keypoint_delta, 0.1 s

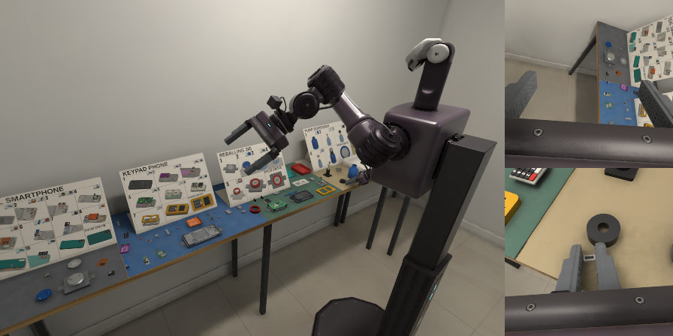R 622 850 1505, -69 62 38, 49 0 87, 13. L -28 294 656, -79 58 -22, -48 -34 81, 110. Base. Camera 1667, 1 45 89, 100 -2 0

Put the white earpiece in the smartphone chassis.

R500498500502500504497500497 L500500500500500500500500500
